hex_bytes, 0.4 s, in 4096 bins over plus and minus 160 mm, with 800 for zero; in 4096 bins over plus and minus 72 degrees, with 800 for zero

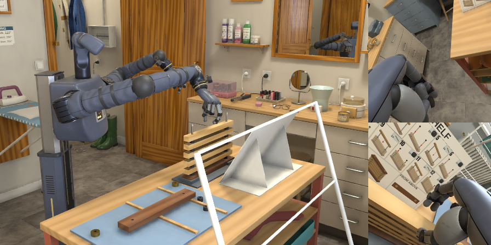R 116 444 1683, -9 99 -11, 78 0 -63, 37, tips 14 21 124, 23 72 126, 6 73 125, -10 40 66, -21 39 59. L -30 413 2177, 3 100 -1, -99 3 17, 0, tips 21 -44 80, 17 -47 124, 6 -44 74, -10 -40 66, -22 -39 60. Base. Camera 687, 0 26 97, 100 0 0

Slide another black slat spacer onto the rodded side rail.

8008008008008008004957FC6727EC7A89777E87FE6A55AB800800800800800800800800800800800800FFF800800800800800800800800800800800800800800800800800800
